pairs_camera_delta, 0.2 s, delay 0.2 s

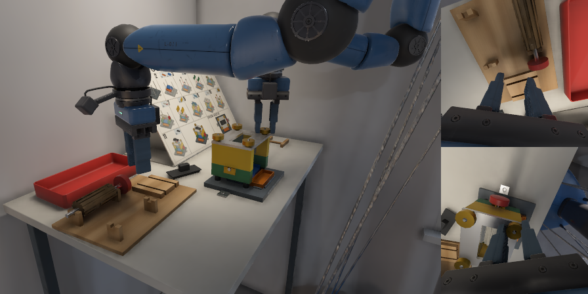R 110 -48 714, -1 94 34, 100 2 -3, 25. L -166 32 586, -1 94 34, -58 -29 76, 36. Base. Camera 326, 2 -94 -34

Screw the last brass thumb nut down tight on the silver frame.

R: position x=+0 y=+0 z=+0 rotation rx=-0.3 ry=+50.9 rz=+18.3 grip=-5 | L: position x=+0 y=+0 z=+0 | base forward=+0 left=+0 turn_left=+0.0
